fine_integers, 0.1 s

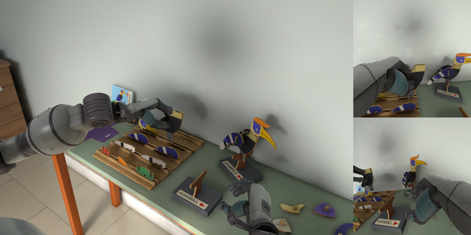R 673 -212 87, 26 74 -62, 95 -8 31, 36, tips 22 30 153, 34 86 154, 9 87 154. L 750 81 176, 41 -48 -78, -91 -19 -36, 0, tips 25 -71 144, 34 -90 155, 9 -89 156. Base. Camera 115 -422 697, 70 51 -51, 59 -80 1
67342,-21191,8735,-17457,-18571,-11324,3572,2169,3009,15289,3363,8586,15444,873,8655,15411,74957,8127,17553,21382,-19413,10078,0,2539,-7093,14353,3361,-9022,15508,947,-8932,15551,0,0,0

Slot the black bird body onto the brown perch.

67354,-21208,8722,-17460,-18571,-11322,3592,2167,3038,15360,3361,8595,15442,871,8656,15446,72160,4250,18035,21283,-19539,9807,0,2648,-8095,13743,3322,-8468,15429,922,-8468,15406,-6,-3,0
